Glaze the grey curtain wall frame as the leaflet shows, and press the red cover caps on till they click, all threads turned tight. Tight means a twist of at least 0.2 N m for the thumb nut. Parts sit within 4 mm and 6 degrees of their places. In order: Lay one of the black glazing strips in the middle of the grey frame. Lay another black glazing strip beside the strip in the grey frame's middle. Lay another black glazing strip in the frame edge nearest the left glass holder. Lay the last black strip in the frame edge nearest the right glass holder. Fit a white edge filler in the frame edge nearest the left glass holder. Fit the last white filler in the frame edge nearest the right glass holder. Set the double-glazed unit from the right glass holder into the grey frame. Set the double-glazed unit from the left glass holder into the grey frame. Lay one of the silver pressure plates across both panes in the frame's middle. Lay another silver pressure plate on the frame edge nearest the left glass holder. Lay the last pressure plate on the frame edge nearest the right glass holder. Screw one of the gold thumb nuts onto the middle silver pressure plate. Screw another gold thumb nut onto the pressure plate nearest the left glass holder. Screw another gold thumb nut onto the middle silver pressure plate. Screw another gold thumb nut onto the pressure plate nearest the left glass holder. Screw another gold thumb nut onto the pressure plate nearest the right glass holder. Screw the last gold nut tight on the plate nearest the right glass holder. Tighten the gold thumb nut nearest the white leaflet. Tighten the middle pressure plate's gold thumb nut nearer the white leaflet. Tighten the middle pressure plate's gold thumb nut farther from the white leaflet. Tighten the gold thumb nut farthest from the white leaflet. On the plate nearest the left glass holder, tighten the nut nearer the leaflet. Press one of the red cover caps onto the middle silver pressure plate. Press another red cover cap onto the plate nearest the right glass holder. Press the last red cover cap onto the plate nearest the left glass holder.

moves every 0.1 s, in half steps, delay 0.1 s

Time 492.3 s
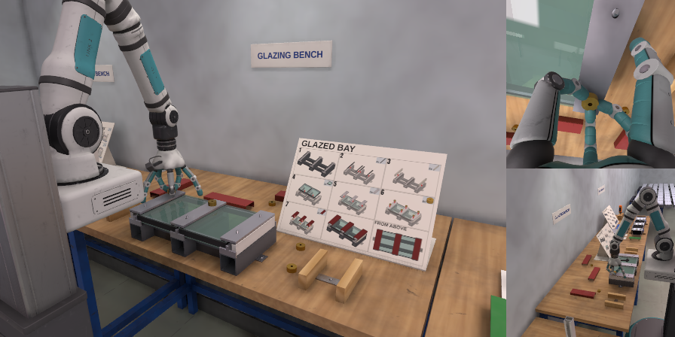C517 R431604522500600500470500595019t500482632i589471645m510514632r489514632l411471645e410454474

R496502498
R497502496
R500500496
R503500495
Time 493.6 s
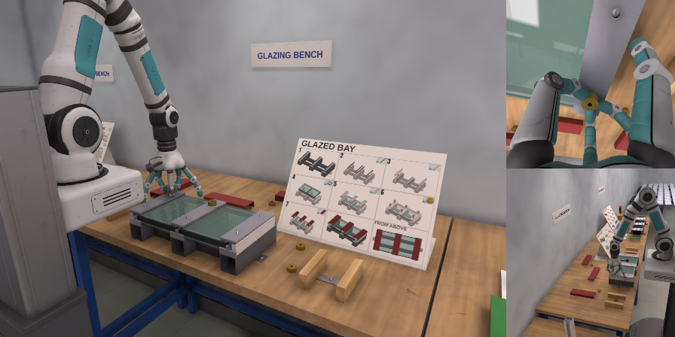C517 R431605522500600500470500595019t500482632i589471645m510514632r489514632l411471645e410454475

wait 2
Rt500504498m498498499r503498499
Rt500501500m500499500r500499500
R503500499t500499500m500501500r500501500
R504500502m500501500r499501500
R504500506t500499500m500501500
R503500508t500499500m501501500r499501500
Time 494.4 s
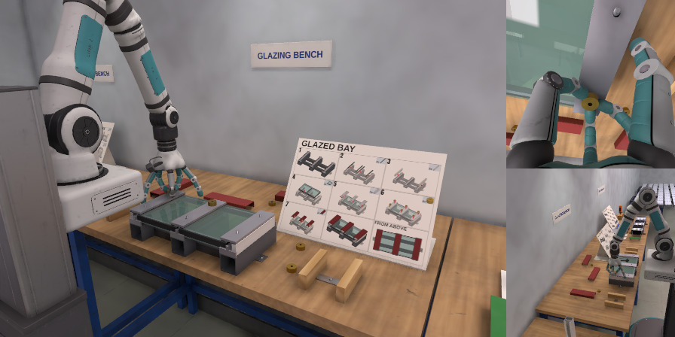C517 R431605522500600500470500595022t500480633i589471645m511515632r489515632l411471645e410454475

R497500510t500496499m503504500r497504500
R487500514
R461500521t500498498m502503500r498503500
R442500532500500500500
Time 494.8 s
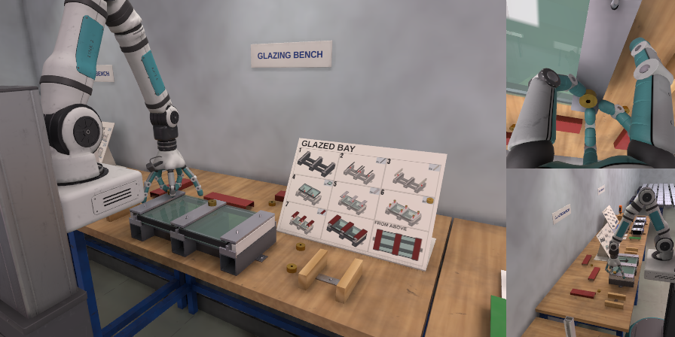C517 R430605524500600500470500595031t500473633i589471645m513518632r486517632l411471645e410455476

R459500551t500506497
R497500556t500505498i502500499l498500499
R545500535t500502500i511496494r500501500l488496494
R578498505t500501501i515495491l485495491
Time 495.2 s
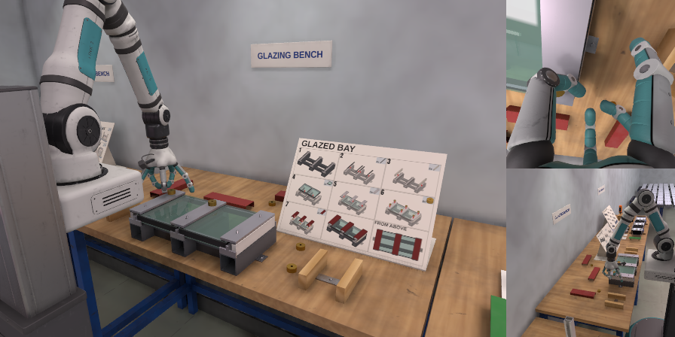C517 R423605533500600500470501595031t500475631i589471645m514519633r486519632l411471645e407456481

R579500463t500495505l488496493
R546504429t500492506l493498495
R495500442502498501500t500496502i505498496m501501500l495498496
R453498473t500499500i506498495l493498495
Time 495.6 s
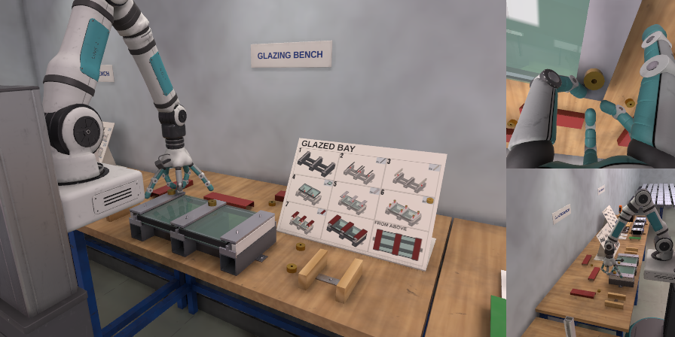C517 R436605528500600500471500596031t500476633i603467637m514519633r486519632l397466637e413456479

R432500502i506498495l493498494
R432500525
R457500550t500508497i503499498
R497500556
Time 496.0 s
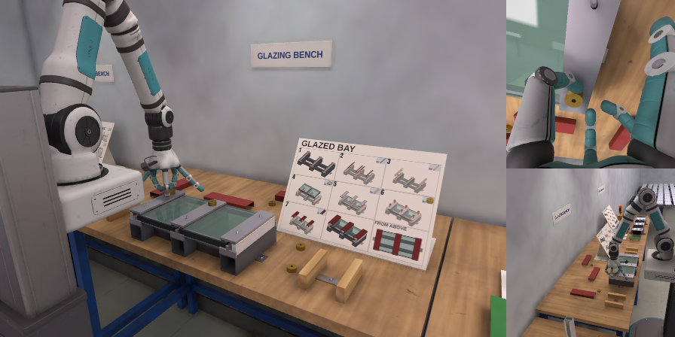C517 R424605527500600500470500595035t500471634i609465632m514520633r486519632l391465633e408455478

R547500536t500502499i502499498l496499496
R578498505t500499500l495498495
R579500463
R546504429t500491505
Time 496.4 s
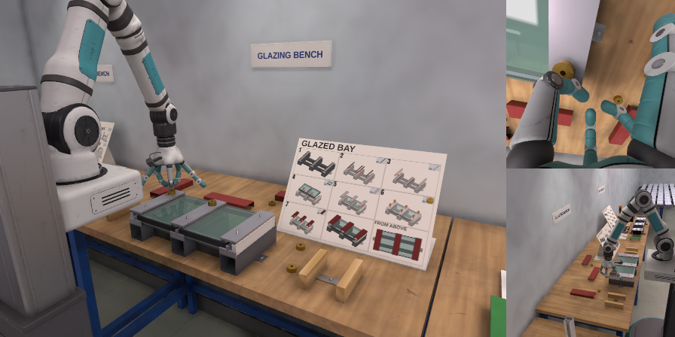C517 R429604536500600500471501596028t500482629i611464630m515520633r486519632l393465634e410457482

R495498442t500496502i501500500
R454498471t500500501
R432500502
R432500525t500503499
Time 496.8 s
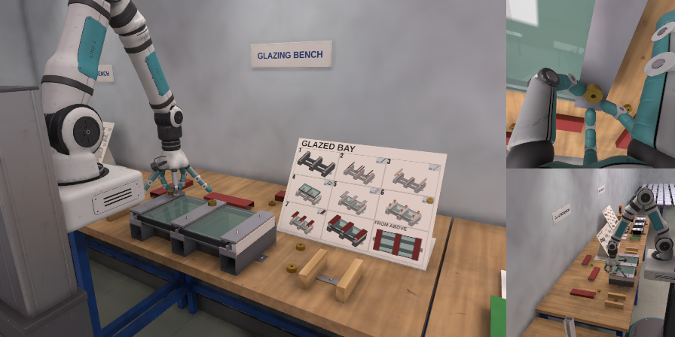C517 R431605525500600500470500595035t500472634i613463629m515520633r486519632l392465633e411455477

R457500550t500507497
R496500558t500505497
R547500536t500501499
R579500503
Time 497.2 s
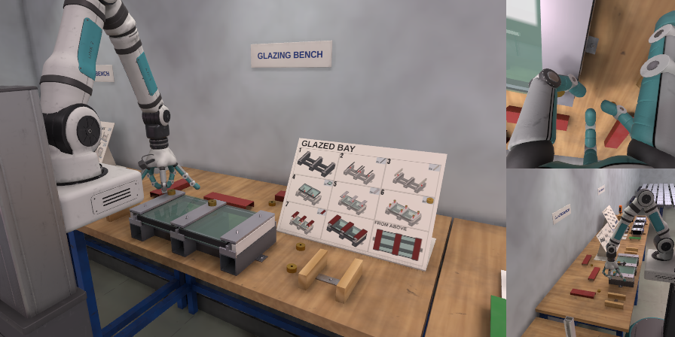C517 R422605533500600500470500595032t500476632i613463629m515520633r486519632l392465633e407456481

R577500462t500494504
R543504430t500492505
R495498442
R456498472t500499500
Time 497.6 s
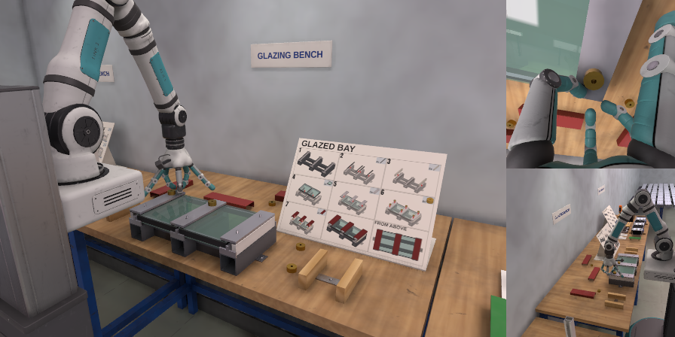C517 R435605528499600500470500595032t500476632i613463630m515520633r486519632l392465633e413456479

R434500503
R432500525t500503499
R457500550t500508498
R496500558t500506498
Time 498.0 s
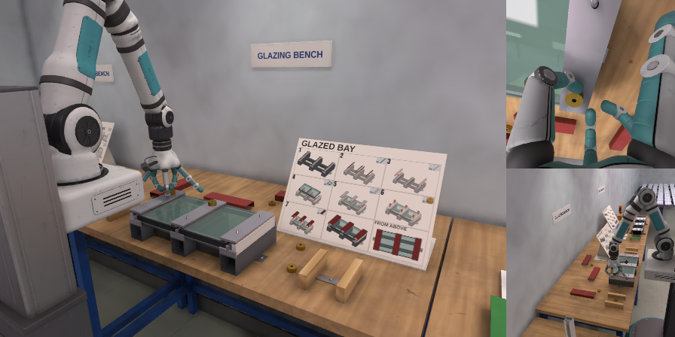C517 R424605526500600500470500595035t500471634i613463630m515520633r486519632l392465633e408455478

R547500536t500501499
R578498505
R577500462t500494503
R544504428t500492505
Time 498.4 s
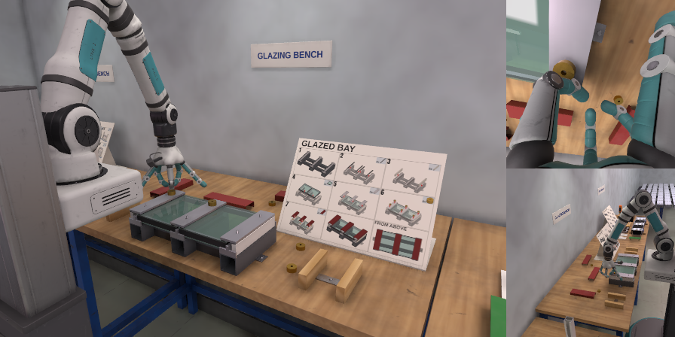C517 R430605536500600499470501596028t500482629i613463630m515520633r486519632l392465633e411457482

R495498442t500497502
R455498473
R434500503t500501499
R430500524t500503499
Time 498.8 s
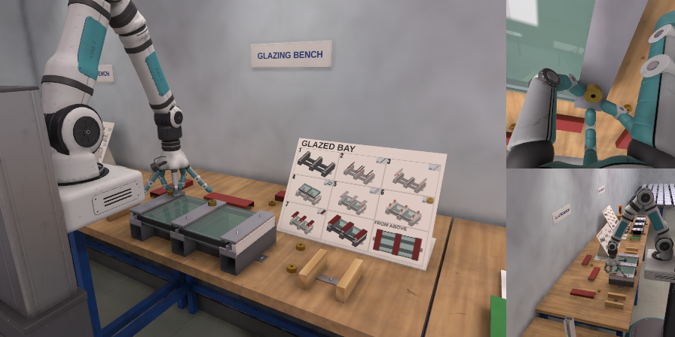C517 R431605525500600500470500595035t500473634i613463630m515520633r486519632l392465633e411455477

R456502550t500508498
R496500558t500506498
R547498536t500501499
R578498505t500499500
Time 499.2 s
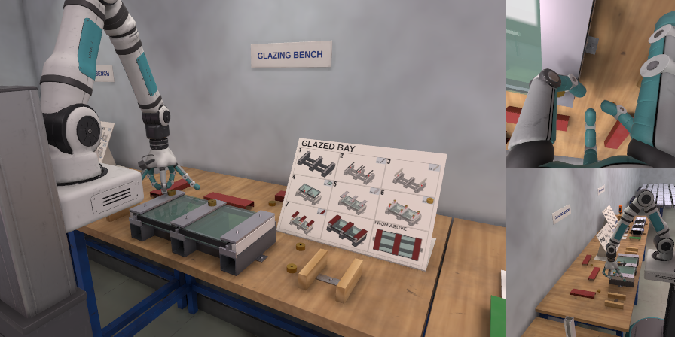C517 R422605533500600500470500595032t500476633i613463630m515520633r486519632l392465633e407456481

R577500462
R543504430t500492505
R494498444t500497502
R456498472
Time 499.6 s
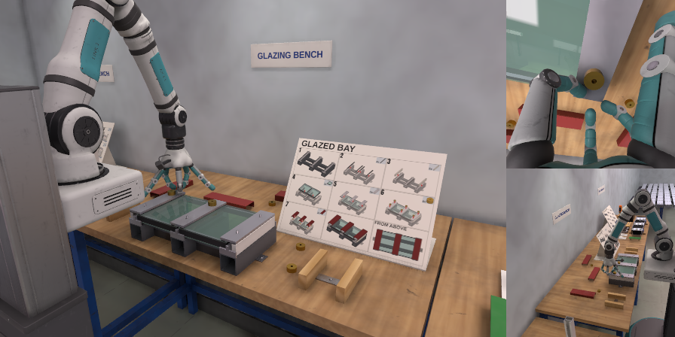C517 R435606528499600500470500595032t500476632i612463630m515520632r486519632l392465633e413456479

R434498503t500501499
R430500519
R451502523t500508497
hold
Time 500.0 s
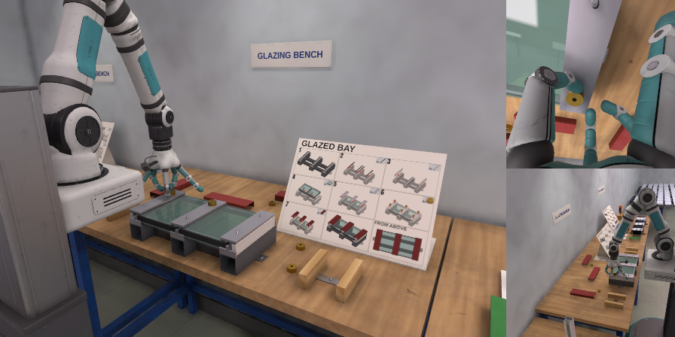C517 R424605526500600500470500595035t500472634i612463630m515520632r486520632l392465633e408455478

Rt500501500
hold
hold
hold
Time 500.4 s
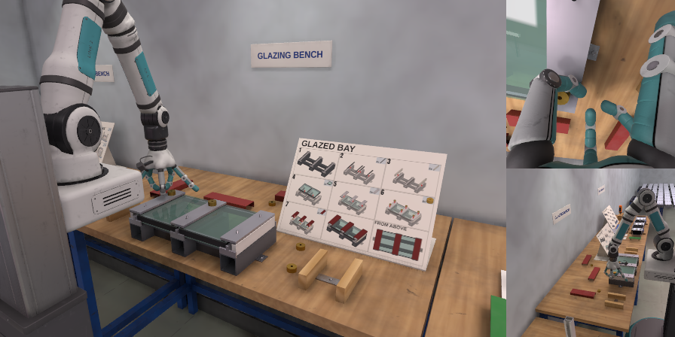C517 R422605528500600500470500595032t500476632i612463630m515520632r486519632l392465633e407455478

R505498527t500499500
R515498547
R547500536
R578498505
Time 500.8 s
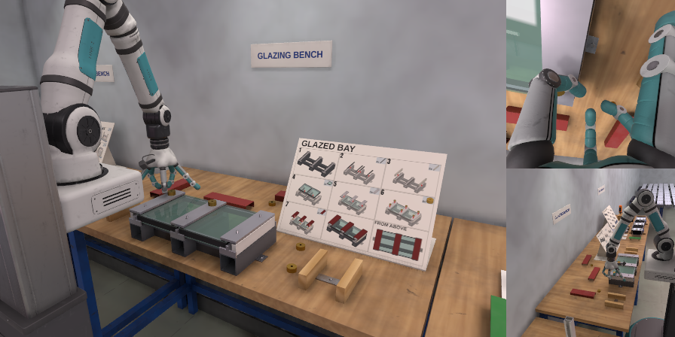C517 R423605533500600499470500595033t500476632i612463630m515520632r486519632l392465633e408456481

R579500463t500495503
R545504431t500493504
R494500444
R454498471t500500501
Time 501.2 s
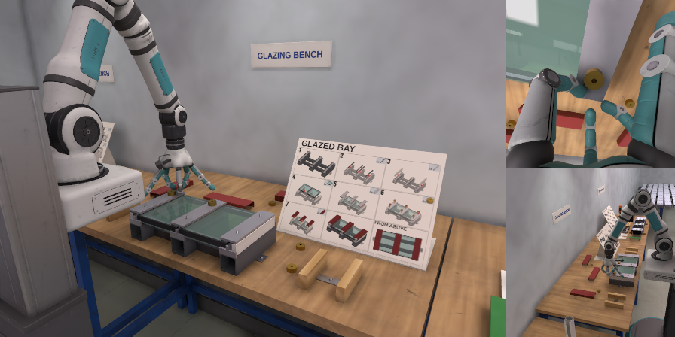C517 R436605528499600500470500595033t500476632i612463630m515520632r486519632l392465633e413456479

R434498503t500501500
R432500525
R456502550t500508497
R493502559t500507497
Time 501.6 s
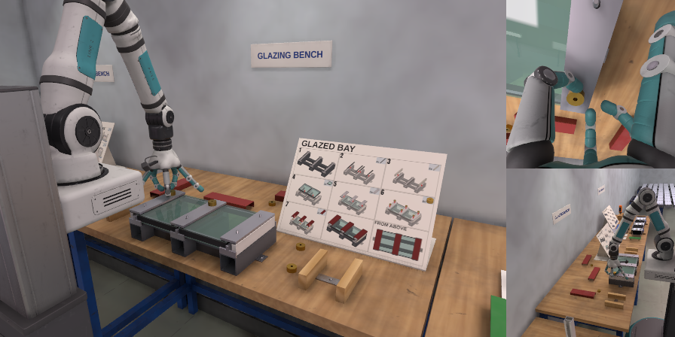C517 R424605526500600500470500595036t500471635i612463630m515520632r486520632l392465633e408455478

R546500538t500502499
R578498509t500499500
R565500494t500494503
R529502486t500493504
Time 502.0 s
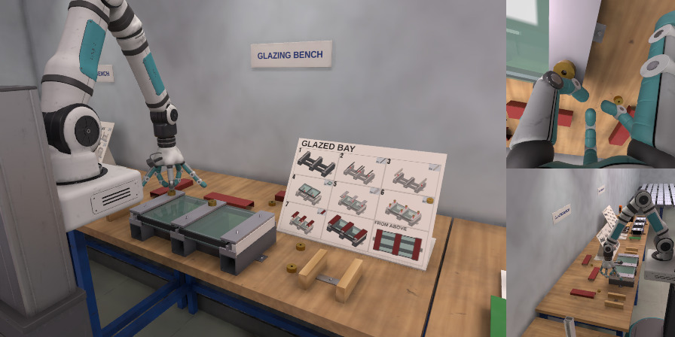C517 R430605536500600499470501596029t500481629i612463630m515520632r486520632l392465633e411457483

R514498462t500498501
R517498439
R515498452
R508498479
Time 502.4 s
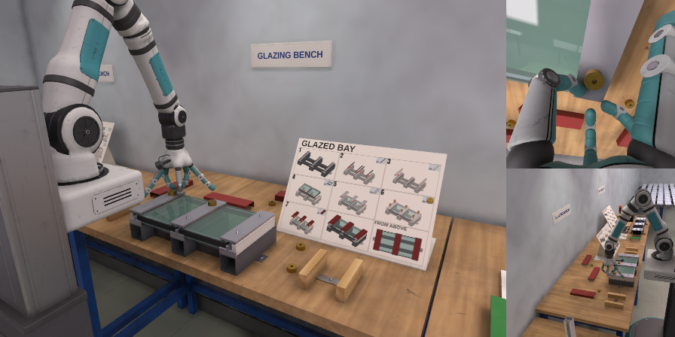C517 R435605528499600500470500595033t500475633i612463630m515520632r486520632l392465633e413456479

hold
hold
R501476498t500499500m501502500r499502500
R507458499500504500500t500498500
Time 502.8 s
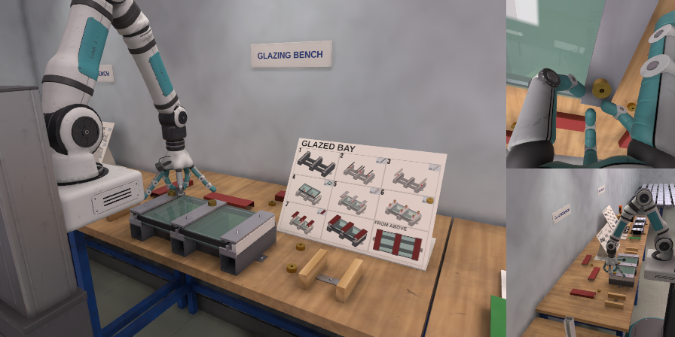C517 R436605526500600500470500595033t500475633i612463630m515520632r486520632l392465633e413456478

R540460509500520500500
R577478520500540500500r499501500
R601490530500560500500
R608496531500576500500
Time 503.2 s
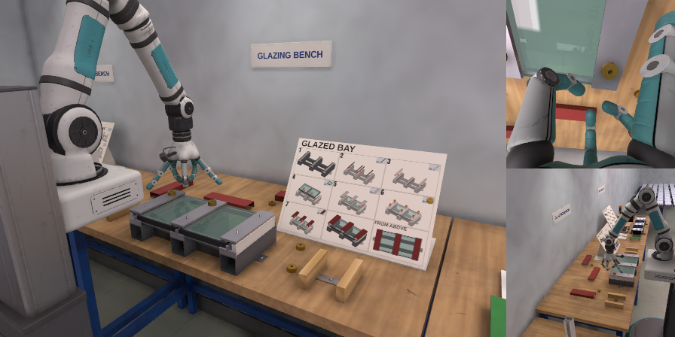C517 R444598528500600500484500599037t500473633i612463630m515522633r485521632l392465633e414455475

R606496530500584500500
R600498527501586498500
R594498526501586498500
R590498524501588498500
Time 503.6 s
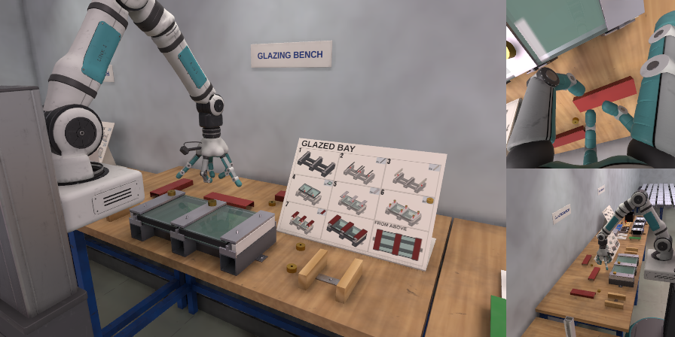C517 R467598535499600500543500590037t500473633i613463630m516522633r484522632l392465633e425460480

R588500525500588500500
R588502525500588500500
R588508525501588498500
R591514524499588497500
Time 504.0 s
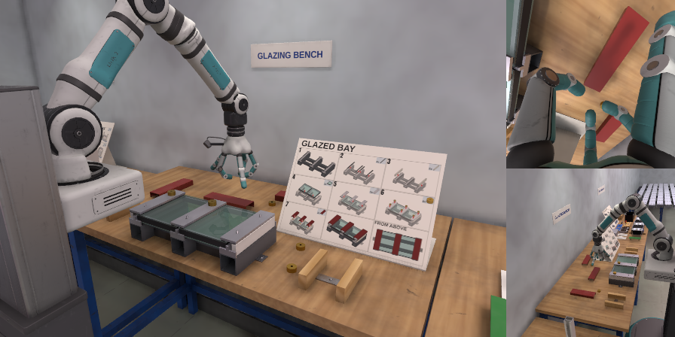C517 R486598541499600500589501546037t500473633i613463630m516522633r484522632l392465633e435468485

R590526526501586498500
R588542525501584498500
R574562521501578498500
R557574515501568498500
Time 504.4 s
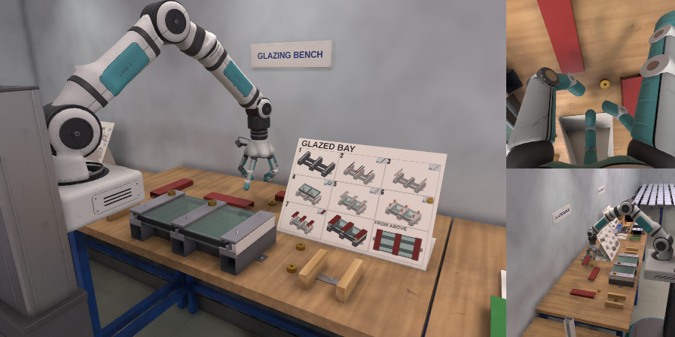C517 R505604547500600500599500484037t500473633i613463630m516522633r484522632l392465633e446480491

R531570509501548498500
R512554504501530498500
R501528498501514498500
hold
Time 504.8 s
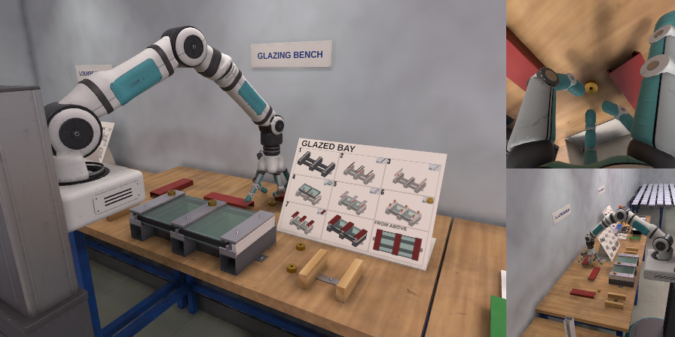C517 R514619550500600499585500448037t500473633i613463630m516522633r484522632l392465633e454493496

hold
R498498499
hold
hold
R500516500
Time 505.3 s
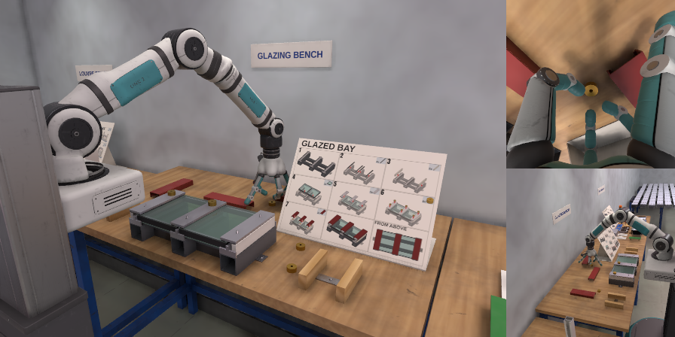C517 R514620550500600500584500446037t500473633i613463630m516522633r484522632l392465633e454494496

R500532500
R498538499
R498532499
R499520497502500501500
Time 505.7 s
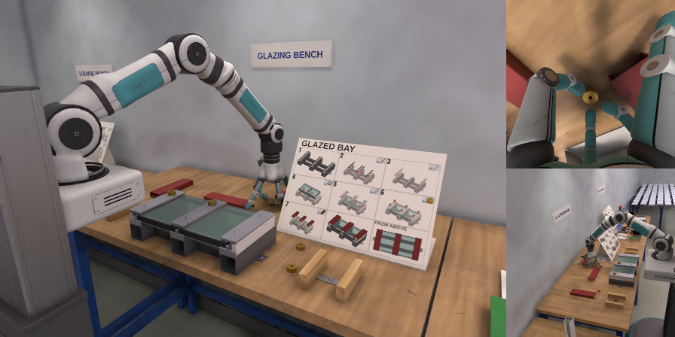C517 R514625550500600500584500446037t500473633i613463630m516522633r484522632l392465633e456497497

R499506497
hold
hold
hold
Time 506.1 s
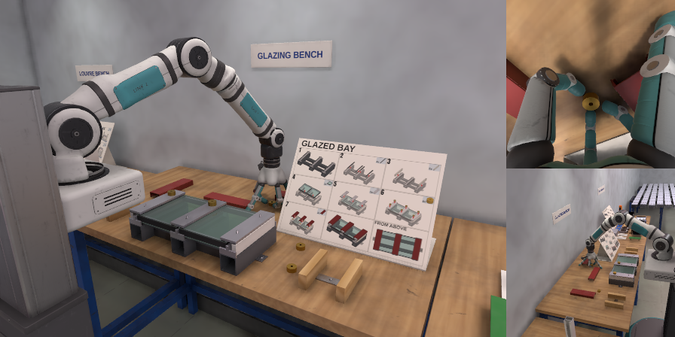C517 R514628550500600500584500446037t500473633i613463630m516522633r484522632l392465633e456499498

hold
R498500499t500504500m498497500r502497500
Rt500505500m497496500r503496500
R499500497t500505500m497496500
Rt500504500m497496500r503496500
Rt500504500m497496500r503496500
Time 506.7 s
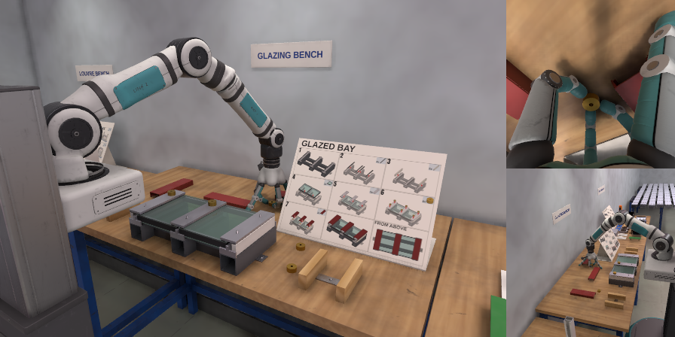C517 R514628550500600500584500446028t500478633i613463630m513518633r487518632l392464633e456499498

Rt500504500m497496500r503496500
Rt500504500m497496500r503496500
Rt500501499m499499499r501499499
R498500499t500503497i499500501m498497497r502498497l497499497
Rt500506495i495501504m497495496r503496496l500501500
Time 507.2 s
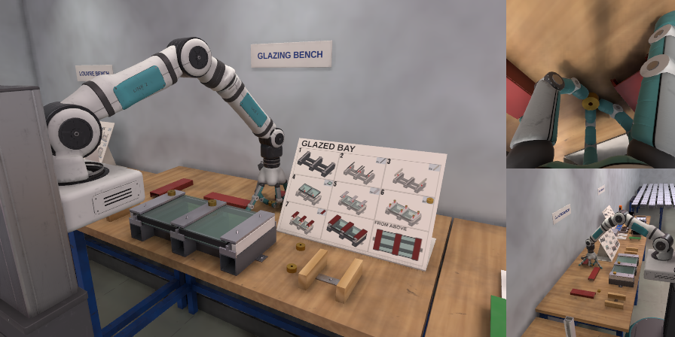C517 R514628550500600500584500446022t500481634i613463630m511516634r489515633l392464633e456499498

Rt500507495i493502506m496495496r503495496l504502503
Rm496494496r503495497l506502505
R501486498i494502505l506502505
R501466498i494502505m497494496
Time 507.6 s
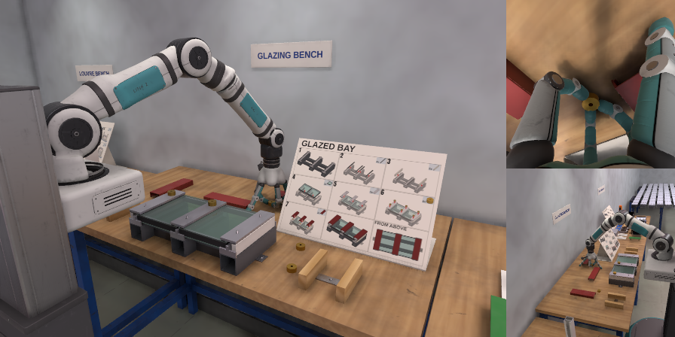C517 R513628550499600500584500446020t500482632i608465634m510516632r489514632l394466635e456499498

R501438498501490498500t500505497i494502505m498495497r503497498l504501503
R498410499500470500500t500504498i494502504m498496498
R490396493500448500500i497501502
R477394480500428500500t500505497m498495497
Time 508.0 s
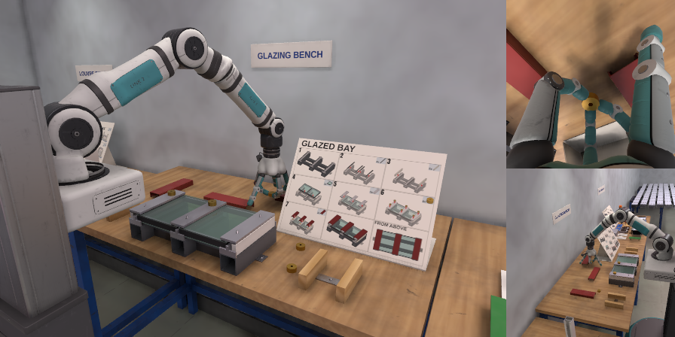C517 R514617550500600500589500455021t500481632i601467639m511515632r489514632l399467639e453492495

R459410462500418500500t500506496i498501501m497495496r503496497
R439436448500414500500i497501502m497494496
R426462437499410502500
R424476433497410501500i497501502
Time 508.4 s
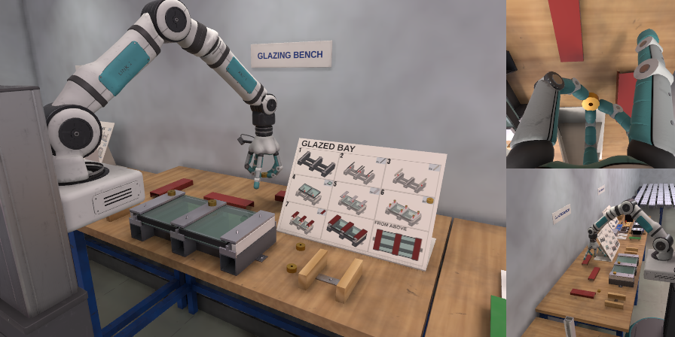C517 R505598543500600501599500511020t500481632i598468641m511515632r490514632l400467640e444475487

R422486433497410501500i498501501
R417492428500410500500
R415496427500416500500
R417498428499426502500i498501501
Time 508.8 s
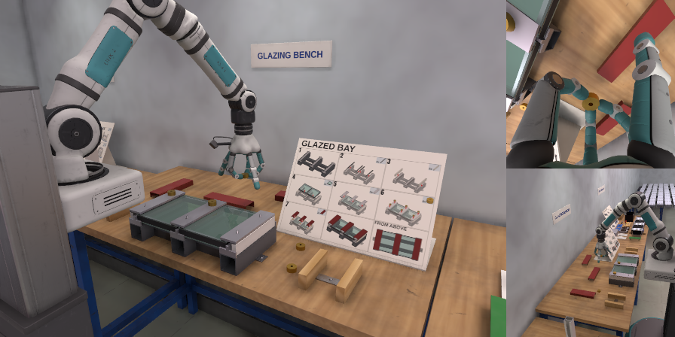C517 R489595529500600500571500570020t500481632i595469643m511515632r490514632l400467640e433463478

R426498437499440502500
R444498450499460502500
R464498469499478502500
R485500486i498501501m497495497r502497498
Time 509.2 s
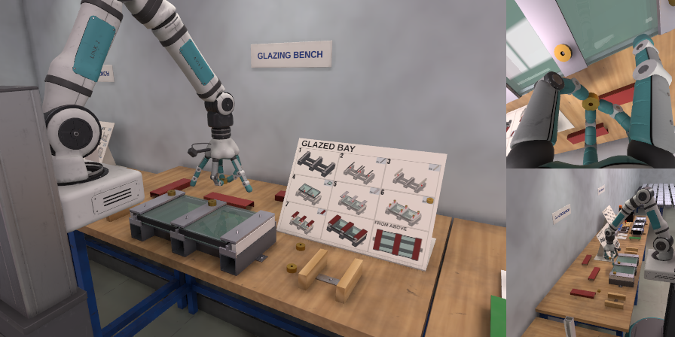C517 R473595515500600500534500594020t500481632i593470644m511515632r490514632l400467640e424456469

Rt500504497m498496497
hold
Ri498500500
Rr502498498 B496498500
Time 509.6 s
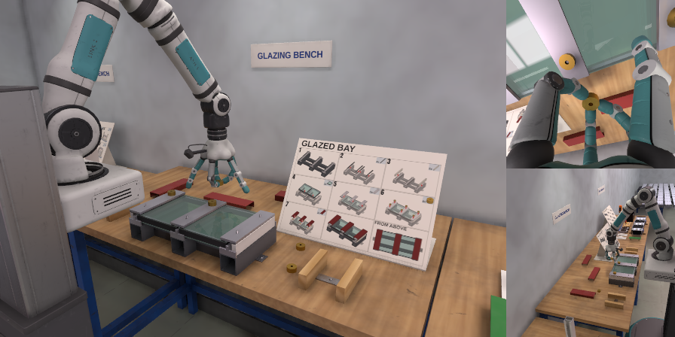C517 R471595514499600500530500595021t500481632i592471644m511515632r490514632l400467640e423455468

Ri498500501 B485494500
B470488500
B457484501
B453482501
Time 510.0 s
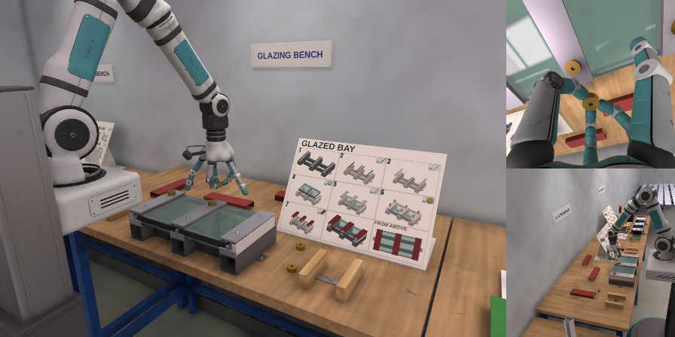C517 R470595508499600499530501595021t500481632i590471645m511515632r490515632l400467640e421455462

B456484501
B468488500
B484494500
hold
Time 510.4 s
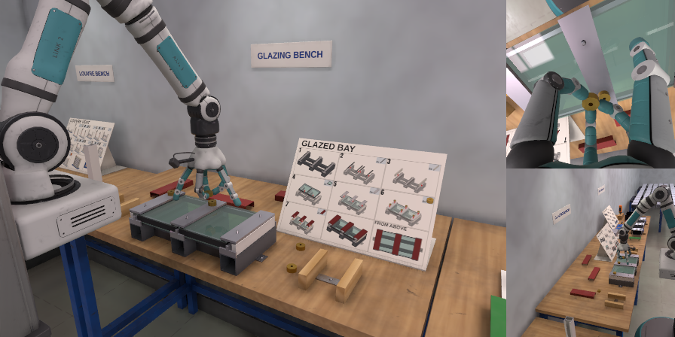C517 R466594488499600500530500595021t500481632i589471645m511515632r490515632l400467640e418455443

hold
hold
hold
hold
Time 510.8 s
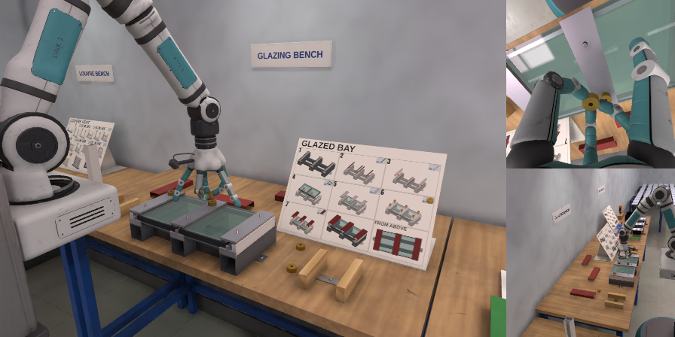C517 R466595489499600500530500595021t500481632i589471645m511515632r490515632l400467640e418455443

hold
hold
hold
R487498487500494500500
